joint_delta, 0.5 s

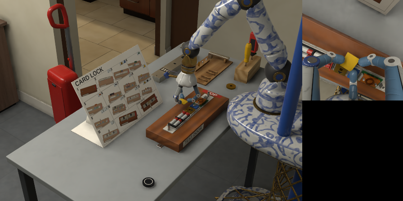R joints -27 22 -5 125 17 31 102, 398 173 77, 0 13 -99, -7 -99 -13, 31, tips 0 -27 134, 18 12 131, -18 12 131. Torso joints 581. Base. Camera -456 1498 1151, 51 -65 -56, -79 -62 0

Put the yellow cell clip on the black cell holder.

R407501548498522475563485t500507496i496496498m504496498 B500500500
